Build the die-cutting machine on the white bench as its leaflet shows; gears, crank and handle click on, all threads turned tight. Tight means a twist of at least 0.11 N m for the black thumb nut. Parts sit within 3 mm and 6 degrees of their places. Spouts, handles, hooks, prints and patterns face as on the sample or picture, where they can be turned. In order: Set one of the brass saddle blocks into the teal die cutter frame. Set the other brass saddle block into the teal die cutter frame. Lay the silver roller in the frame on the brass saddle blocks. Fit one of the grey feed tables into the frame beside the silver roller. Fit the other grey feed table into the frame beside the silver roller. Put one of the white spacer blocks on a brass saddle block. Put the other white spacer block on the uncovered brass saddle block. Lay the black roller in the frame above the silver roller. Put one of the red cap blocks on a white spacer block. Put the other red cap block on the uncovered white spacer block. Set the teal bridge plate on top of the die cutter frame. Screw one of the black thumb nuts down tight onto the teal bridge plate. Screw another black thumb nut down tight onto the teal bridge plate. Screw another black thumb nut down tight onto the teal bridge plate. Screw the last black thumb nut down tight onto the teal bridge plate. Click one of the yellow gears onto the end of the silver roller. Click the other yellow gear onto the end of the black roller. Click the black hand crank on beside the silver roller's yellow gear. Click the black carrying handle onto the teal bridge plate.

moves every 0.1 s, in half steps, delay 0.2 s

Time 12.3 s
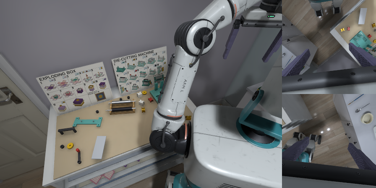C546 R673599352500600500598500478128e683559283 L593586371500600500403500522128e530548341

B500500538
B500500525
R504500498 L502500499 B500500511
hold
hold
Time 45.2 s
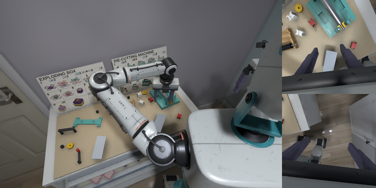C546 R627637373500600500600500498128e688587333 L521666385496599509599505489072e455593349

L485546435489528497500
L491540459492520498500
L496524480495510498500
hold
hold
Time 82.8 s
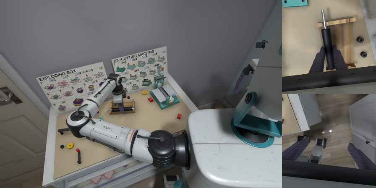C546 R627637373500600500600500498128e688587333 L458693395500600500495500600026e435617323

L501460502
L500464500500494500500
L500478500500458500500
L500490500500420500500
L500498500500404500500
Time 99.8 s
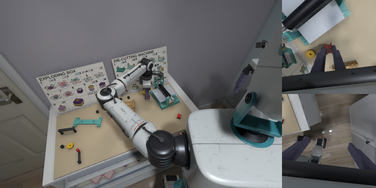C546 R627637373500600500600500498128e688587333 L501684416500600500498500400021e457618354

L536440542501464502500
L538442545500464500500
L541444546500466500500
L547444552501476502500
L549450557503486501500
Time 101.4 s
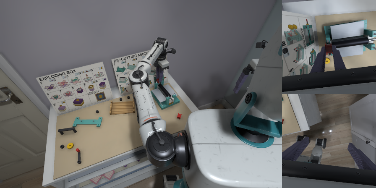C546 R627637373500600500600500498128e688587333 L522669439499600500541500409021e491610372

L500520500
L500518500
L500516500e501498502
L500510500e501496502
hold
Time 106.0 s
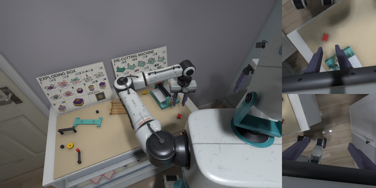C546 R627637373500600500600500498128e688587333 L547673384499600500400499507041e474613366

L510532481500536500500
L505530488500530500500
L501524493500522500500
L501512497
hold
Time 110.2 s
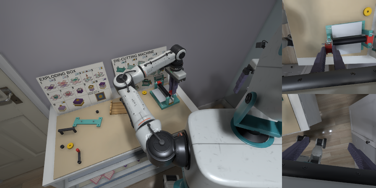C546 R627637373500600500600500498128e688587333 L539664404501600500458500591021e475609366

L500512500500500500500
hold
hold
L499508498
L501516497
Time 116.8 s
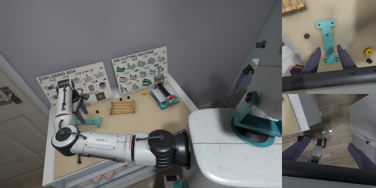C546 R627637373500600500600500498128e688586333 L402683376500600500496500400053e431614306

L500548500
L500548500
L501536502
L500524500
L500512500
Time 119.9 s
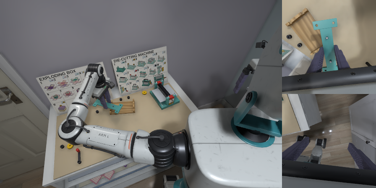C546 R627637373500600500600500498128e688586333 L441671390500600499461499408033e433615316

L597478536500522500500
L597476536501522497500
L597478536501522497500
L595480537500522500500
L597482536500524500500
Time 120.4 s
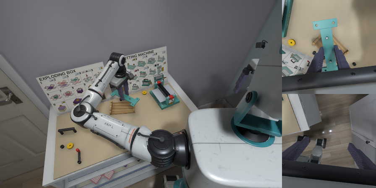C546 R627637373500600500600500498128e688586333 L468664399500600499442500419033e439614332

L597484536500524500500e551490564
L597486536502522499500e554486562
L598490538502522499500e560488561
L600492537502524499500
L600496537500524500500
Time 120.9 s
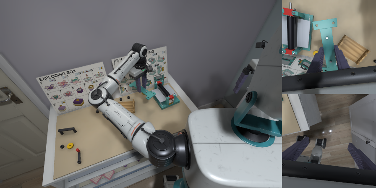C546 R627637373500600500600500498128e688586333 L495660409500600499426499433033e453612351

L597500536500522500500
L594512535502522499500
L586524533502522499500
L558536523502516499500
L529540512502508499500
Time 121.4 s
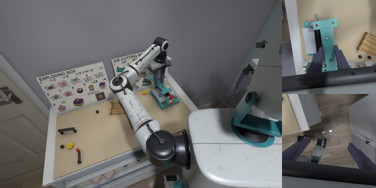C546 R627637373500600500600500498128e688587333 L522660419500600499413499451033e473611365

L508528502
hold
hold
hold
hold
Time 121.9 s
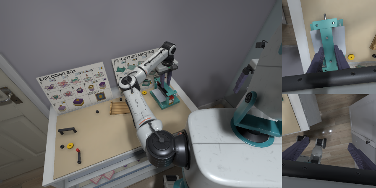C546 R627637373500600500600500498128e688587333 L530667422500600500409500458033e480614368

hold
L497498499
hold
hold
L500498500
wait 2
L500508500500502500500
L503516501e497500499
L500520500
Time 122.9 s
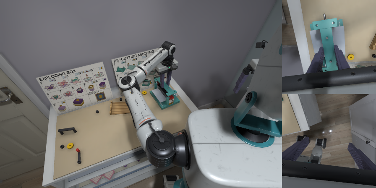C546 R627637373500600500600500498128e688587333 L530667422500600500409500458033e479614368

L500518500
L500518500499500498500
L500516500
hold
L500502500
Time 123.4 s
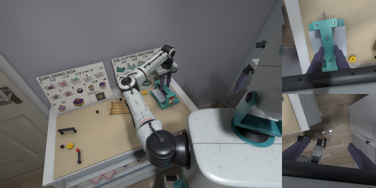C546 R627637373500600500600500498128e688586333 L530673422501600499409500459033e479616368

hold
hold
L500500500500500500515
hold
hold
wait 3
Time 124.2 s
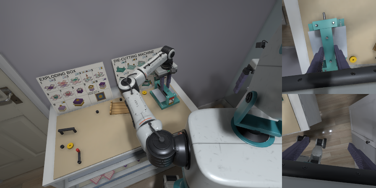C546 R627637373500600500600500498128e688586333 L530674422501600499409500459039e479617368

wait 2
L497476499
L488456500
L455464502500502500500
L420488503500504500489
L400508504
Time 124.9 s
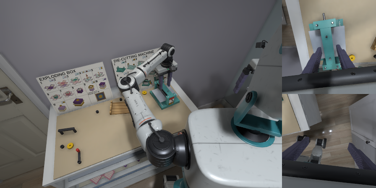C546 R627637373500600500600500498128e688586333 L529669422501600499409500459048e478614368

L394522503500502500500
L394528503500504500500e444504464
L393530504501504502500
L393530504501502502500
L395534505500502500500
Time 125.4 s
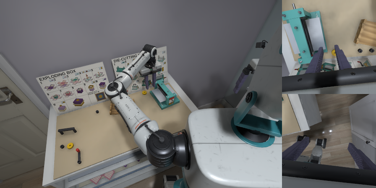C546 R627637373500600500600500498128e688586333 L503671423501600499408501462037e464615360

L395534505500504500500
L400534504
L417528502501502502500
L439520501
L469512501
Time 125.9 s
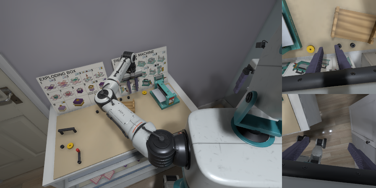C546 R627637373500600500600500498128e688586333 L474680424501600500407501464037e454619352

L491504500
hold
hold
hold
hold
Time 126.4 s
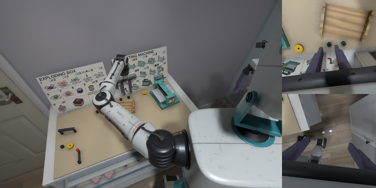C546 R627637373500600500600500498128e688586333 L466683424500600500406500465037e453620350

hold
L503500501
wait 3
L497520499
L497540499
L497550499
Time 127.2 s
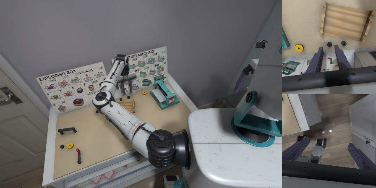C546 R627637373500600500600500498128e688586333 L467683425500600500406500465037e453620351

L498548501e501512497
L498538501e502508499
L500524500e502506504
L502512499
hold
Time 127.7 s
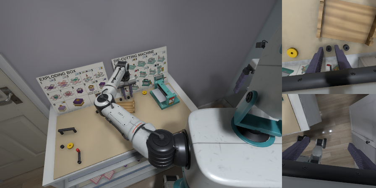C546 R627637373500600500600500498128e688586333 L466695424500600500406500465037e453623350

hold
L498500501500500500463
hold
hold
hold
hold
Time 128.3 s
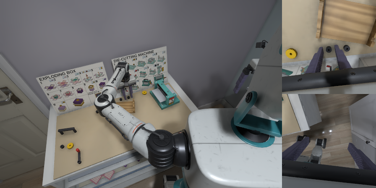C546 R627637373500600500600500498128e688587333 L466696424500600500406500465031e453624350

hold
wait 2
L503478501500496500500
L508458502500490500500
L524450507500480500500
L542454511498470501500
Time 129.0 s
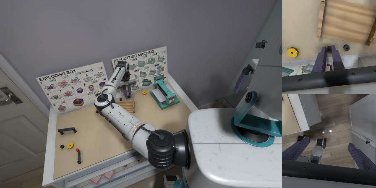C546 R627637373500600500600500498128e688587333 L466692425500600500407500463018e453623350

L552456515498466501500
L554460516500464500500
L557464517500464500500
L560468518500466500500
L560468518500466500500
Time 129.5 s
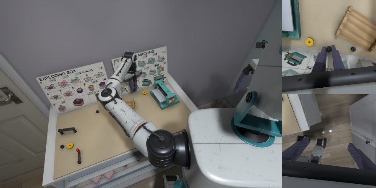C546 R627637373500600500600500498128e688587333 L479681428500600500422500437018e458619355

L560470518500464500500e533480523
L560470518502464499500
L561472517502464499500
L562472518499466498500
L562474518499466498500
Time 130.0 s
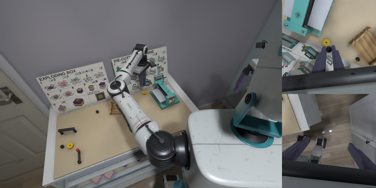C546 R627637373500600500600500498128e688587333 L495672433500600500447500415018e468615362

L562476518500464500500
L562478518501464502500
L563478520503466501500
L565482519502466499500
L565490519500464500500
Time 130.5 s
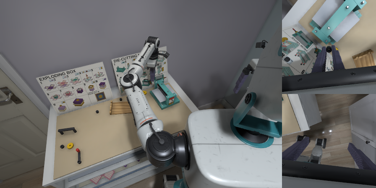C546 R627637373500600500600500498128e688587333 L513665437500600500478500402018e482612369

L561498519500466500500
L542514514502476499500
L519526506502488499500
L505522502
L501508502500498500500
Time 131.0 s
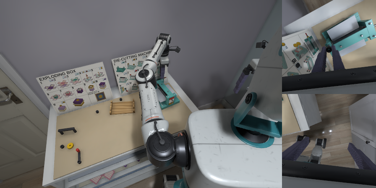C546 R627637373500600500600500498128e688587333 L527665442500600500506500400018e499610373

hold
hold
L501506497
L501514497
L499518498
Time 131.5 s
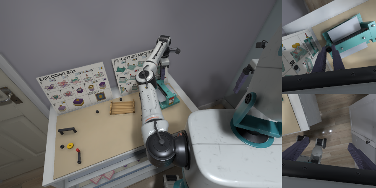C546 R627637373500600500600500498128e688587333 L528667442500600500508500400018e499611373

L500514500
L500512500
hold
hold
L500498500
L500486500
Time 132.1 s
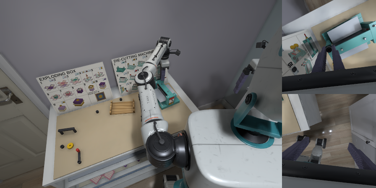C546 R627637373500600500600500498128e688587333 L528669441500600501508501400018e498613373

L500482500
hold
hold
hold
L498504501498500505500
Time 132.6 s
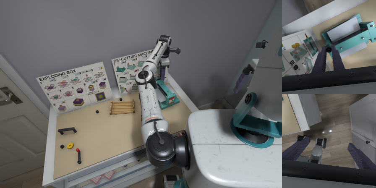C546 R627637373500600500600500498128e688587333 L528667441500600500508500400018e499611373

L498506501499500510500
L498506501500500509500
L498508501501500506500
L497512499499500503500
L500514500
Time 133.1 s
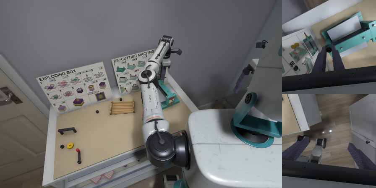C546 R627637373500600500600500498128e688587333 L527668442495600500508500400018e502611373

L500510500
L500504500
hold
hold
L500500500497544499500
L500500500496588500500
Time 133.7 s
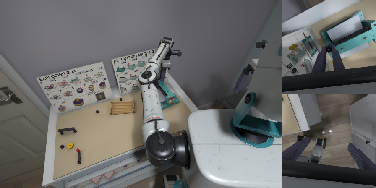C546 R627637373500600500600500498128e688587333 L527670442494600499508500400018e502612373

L500500500494602501500
L500500500493602499500
L499500498493602499500e496494497
L499500498494602501500
L499500498494602501500
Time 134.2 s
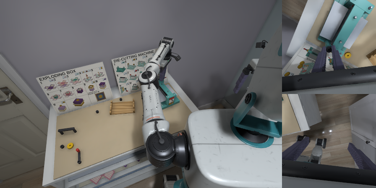C546 R627637373500600500600500498128e688587333 L527670442494600500441496420018e502613373

L499500498494602501500
L499502498493602499500
L498502496491604500500
L496502497494604501500e496492500
L496502497494602501500
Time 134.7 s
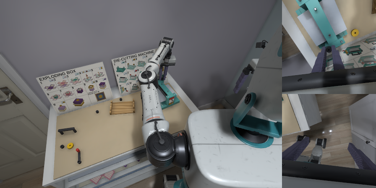C546 R627637373500600500600500498128e688587333 L528670442495600500400495503018e501612373

L496500497494602501500
L496500497493602504500
L495500498492604502500
L495500498494604501500
L495500498494602501500
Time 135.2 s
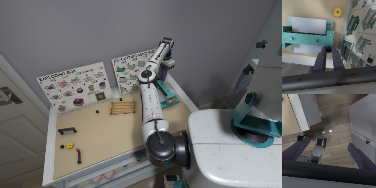C546 R627637373500600500600500498128e688587333 L528671442495600500447497585018e501611373

L495500498494602501500
L496500500494602501500e499492498
L496502500492602502500
L496502500492602502500
L496502500492604502500
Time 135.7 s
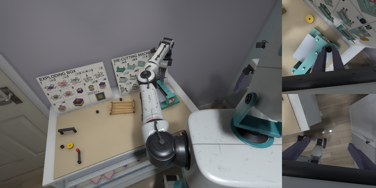C546 R627637373500600500600500498128e688587333 L528671441495600501541501591018e500611373

L496502500492604502500
L496502502492602502500
L496502502492602502500e511494499
L496502502495596503510
L496502502497560504500
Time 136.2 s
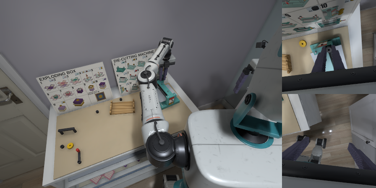C546 R627637373500600500600500498128e687587333 L528671441496600500598504518018e501611373

L496502502499522503500
hold
hold
hold
L500500500503454501500
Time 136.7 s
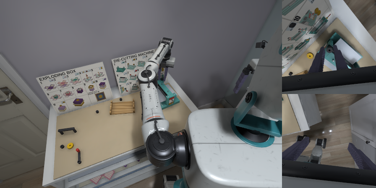C546 R627637373500600500600500498128e688587333 L527671442495600499596505471028e501611373

L501500502504406500500
L502500499507390501500
L502500499507390501500e495496498
L498500501507390501500
L498500501506390499500
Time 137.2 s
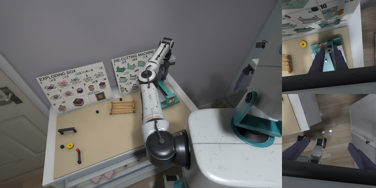C546 R627637373500600500600500498128e688587333 L527671441494600500593505536028e501611373

L502500499506390499500
L500500500504390500500
L500500500505390502500
L500500500505390502500e501496497
L500500500507390501500
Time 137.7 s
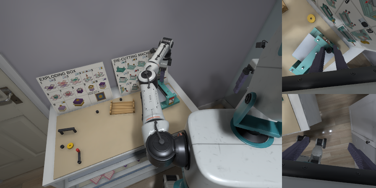C546 R627637373500600500600500498128e688587333 L527671442495600500516501599028e501612373

L500500500507390501500
L499502498506390499500
L500500500506390499500
L500500500506390499500e504496503
L500500500505390502500
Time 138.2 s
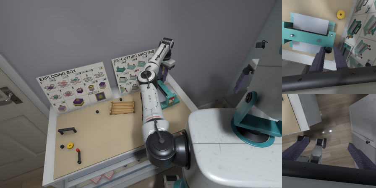C546 R627637373500600500600500498128e688587333 L527671442494600500423496564028e501612373

L500498500505390502500
L502498499506390499500
L499502498506390499500
L498502501507390501500
L500500500507390501500e498494501
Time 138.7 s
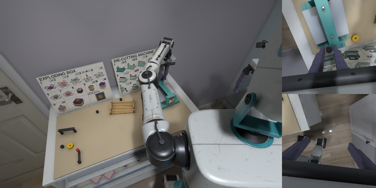C546 R627637373500600500600500498128e687587333 L527671441494600500406494466028e502612373

L500498500507390501500
L500498500506390499500
L500502500506390499500
L500502500507390501500
L500500500507390501500
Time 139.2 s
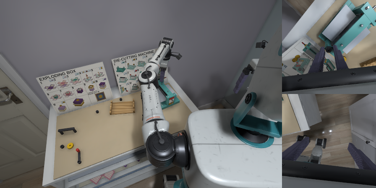C546 R627637373500600500600500498128e688587333 L527671441494600499482498402028e502612373

L500500500506390499500
L500500500504398500500e504498498
L500500500503436501500
hold
L500500500
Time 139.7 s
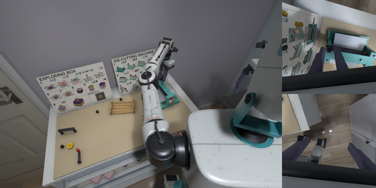C546 R627637373500600500600500498128e688587333 L527671441494600499571503430028e502613373

L500500500500500500472
hold
hold
hold
hold
hold
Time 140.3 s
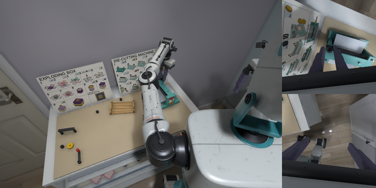C546 R627637373500600500600500498128e688587333 L527671441494600499574503433019e502613373

L498500501500508500500
L498500501498546501500
L498500501496586500500
L498500501493606499500
L498500501493610499500e502494499
